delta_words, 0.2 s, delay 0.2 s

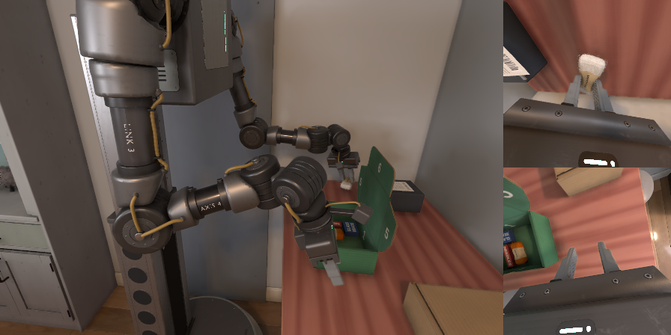R 166 386 406, 41 91 2, -16 10 -98, 40. L 393 454 975, 37 91 17, -78 21 59, 24. Base. Camera 513, 0 38 92, 100 0 0

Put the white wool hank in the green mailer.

R right 0 L left 60 up 39 near 96 tipaway 4 cw 19 tipleft 4 close 1 B500500500
